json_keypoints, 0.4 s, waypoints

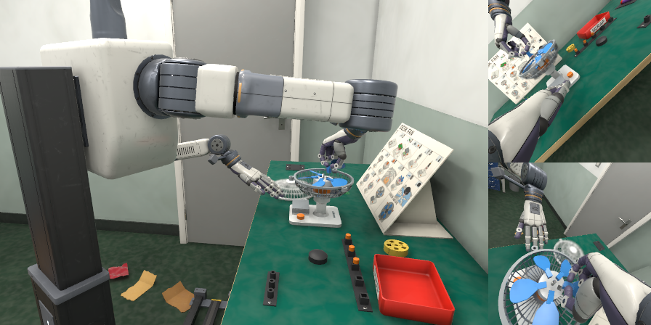R 599 -265 1035, -10 4 -99, 39 92 0, 2, tips 18 34 107, 20 56 108, 6 45 62, -10 43 56, -22 41 51. L 475 -44 907, 3 -8 -100, -37 93 -9, 29, tips 56 -104 74, 26 -141 100, 4 -153 102, -18 -145 97, -40 -122 85. Base. Camera -334 -716 1356, 72 63 -29, 65 -76 -1
{"right": {"points": [610.7, -270.5, 1154.1, 594.8, -275.5, 1034.8, 603.3, -255.5, 1034.8], "thumb": [17.7, 33.9, 106.7], "index": [20.2, 55.8, 108.5], "middle": [6.1, 45.3, 62.3], "ring": [-10.5, 42.6, 56.2], "little": [-21.9, 41.4, 51.3]}, "left": {"points": [471.2, -33.7, 1026.5, 466.0, -21.0, 904.8, 483.8, -66.0, 909.1], "thumb": [55.9, -103.6, 74.5], "index": [26.2, -141.1, 100.1], "middle": [4.2, -153.4, 102.1], "ring": [-17.8, -145.0, 97.1], "little": [-39.5, -122.5, 85.0]}, "base": [0.0, 0.0, 0.000]}

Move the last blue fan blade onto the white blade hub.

{"right": {"points": [617.0, -272.5, 1148.9, 594.0, -274.6, 1030.7, 602.2, -256.3, 1030.5], "thumb": [19.8, 41.9, 102.7], "index": [20.2, 48.9, 104.5], "ring": [-10.7, 42.8, 55.9], "little": [-21.3, 40.9, 51.5]}, "left": {"points": [471.5, -33.5, 1026.4, 466.2, -20.7, 904.8, 484.1, -66.0, 909.0], "thumb": [56.0, -103.6, 74.5], "index": [26.4, -143.6, 96.3], "middle": [4.3, -153.5, 102.0], "ring": [-17.7, -145.0, 97.1], "little": [-39.8, -123.3, 85.3]}}
